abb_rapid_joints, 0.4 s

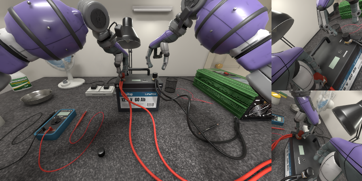R joints 135 26 -60 63 92 -91 -11, 617 -94 250, -1 -1 -100, 62 78 -2, 49, tips 15 13 125, 23 77 126, 6 77 125, -10 40 66. L joints 139 29 -77 81 83 -81 29, 613 63 213, 0 1 -100, -91 41 0, 14, tips 15 -33 124, 23 -61 125, 5 -62 125, -10 -43 56. Torso joints 340. Base. Head 0 29. Camera 202 0 347, 88 0 -48, 0 -100 0
T_ROB_R: MoveAbsJ [134.7,25.7,-60.4,63.0,91.6,-90.8,-10.5], vmax, fine, tool0;
T_ROB_R: g_MoveTo 49.1;
T_ROB_R: Set_thumb [14.9,12.7,124.8];
T_ROB_R: Set_index [23.2,76.6,125.6];
T_ROB_R: Set_middle [6.0,77.0,125.4];
T_ROB_R: Set_ring [-10.2,40.2,66.4];
T_ROB_L: MoveAbsJ [139.3,29.4,-77.2,81.3,83.4,-80.8,29.2], vmax, fine, tool0;
T_ROB_L: g_MoveTo 14.0;
T_ROB_L: Set_thumb [15.3,-32.6,123.6];
T_ROB_L: Set_index [23.2,-61.2,125.1];
T_ROB_L: Set_middle [5.5,-62.1,124.8];
T_ROB_L: Set_ring [-9.9,-42.8,56.1];
Set_torso [340.0];
Set_base [0.0,0.0,0.0];
Set_head [0.0,28.5];

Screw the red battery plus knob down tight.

T_ROB_R: MoveAbsJ [134.0,22.9,-58.0,55.2,96.1,-94.2,-26.4], vmax, fine, tool0;
T_ROB_R: g_MoveTo 30.7;
T_ROB_R: Set_thumb [15.3,25.6,122.9];
T_ROB_R: Set_index [23.3,65.7,124.1];
T_ROB_R: Set_middle [6.0,66.2,123.4];
T_ROB_R: Set_ring [-10.2,40.2,64.4];
T_ROB_L: MoveAbsJ [134.0,21.9,-67.0,55.2,106.6,-89.2,-35.8], vmax, fine, tool0;
T_ROB_L: g_MoveTo 0.0;
T_ROB_L: Set_thumb [17.1,-56.0,114.1];
T_ROB_L: Set_index [21.3,-48.2,120.0];
T_ROB_L: Set_middle [5.4,-50.0,119.8];
T_ROB_L: Set_ring [-9.9,-42.2,56.3];
Set_base [0.0,-0.1,0.0];
